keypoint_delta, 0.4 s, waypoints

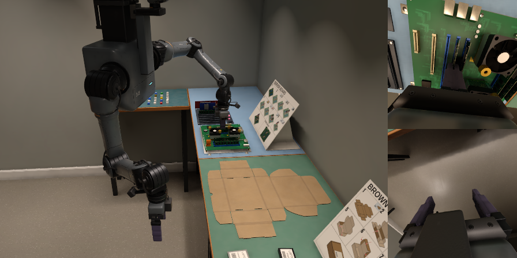R -128 798 852, 0 100 0, -4 0 -100, 94. L 159 850 1717, 1 100 1, 7 0 -100, 2. Base. Camera 897, -1 45 90, 100 1 0

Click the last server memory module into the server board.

R499501499502499501501500502 L500499501500500488499500510 B500500500
